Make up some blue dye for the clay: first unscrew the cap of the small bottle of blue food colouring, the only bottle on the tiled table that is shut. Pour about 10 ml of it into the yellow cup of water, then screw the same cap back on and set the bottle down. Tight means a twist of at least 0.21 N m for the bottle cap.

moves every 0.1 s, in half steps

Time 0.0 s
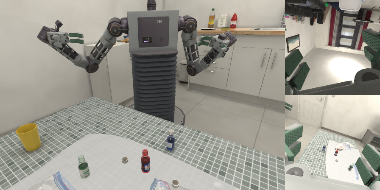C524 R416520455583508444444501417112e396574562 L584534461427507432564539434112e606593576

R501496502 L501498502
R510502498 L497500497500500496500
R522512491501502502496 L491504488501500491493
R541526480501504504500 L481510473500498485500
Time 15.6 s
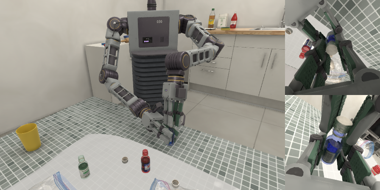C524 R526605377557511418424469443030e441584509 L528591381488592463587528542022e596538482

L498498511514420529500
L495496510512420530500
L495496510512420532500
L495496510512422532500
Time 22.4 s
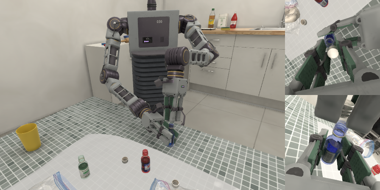C524 R526605376556512418424469443030e443584509 L528587384489593465441522577022e592548485

hold
R485492506503502497500 L504486505
R466486507507504491500 L508476510
R443480509511506485500 L520468518
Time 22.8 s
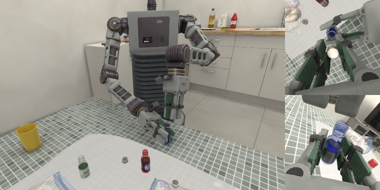C524 R521604377555513417421475444030e441585511 L529585385489593464441523577022e593547485

R425476510516508481500 L528468521
R412474511519510477500 L529474519
R407472510519512477500 L525484514
R406474511519512477500 L516492507
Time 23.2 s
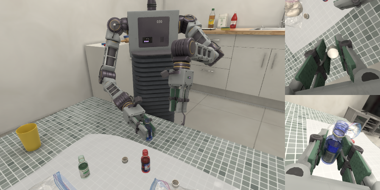C524 R502599379551516415415496448030e436588520 L534580389489593464441523577022e600548487

R406472511518512476500
R405472509518514476500
R405472509518514476500
R406472511518514476500
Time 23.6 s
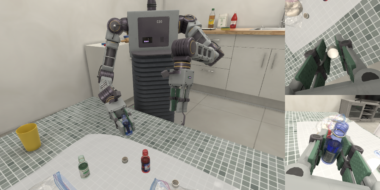C524 R481594381546520413411519457030e432590527 L534580389489593465441522577022e600548487

R406472511518514476500
R405474509517514476500
R405476509516514474500
R405478509516514474500
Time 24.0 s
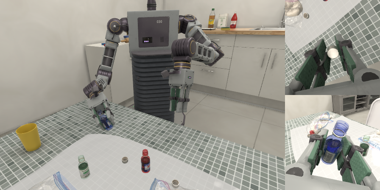C524 R460589383541523412413540470030e429590532 L534580389489593465441522577022e600548487

R404482512517514476500
R403484510517516476500
R403488510516516474500
R404492512514516475500
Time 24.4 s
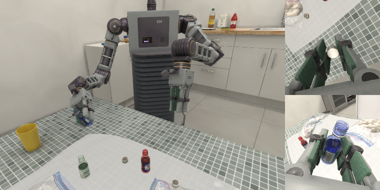C524 R439588385536527411420559486030e424590534 L534580389489593465441522577022e600548487

R404494512514516475500
R403496510514516475500
R403496510514516475500
R404496512514516475500
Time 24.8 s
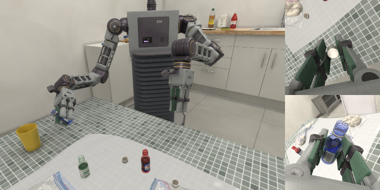C524 R418588387531530410432573501030e420588535 L534580388489593465441522577022e600548487

R402494513512518476500
R406494511512518476500e489492487
R414496510511516479500
R434496507509512484500
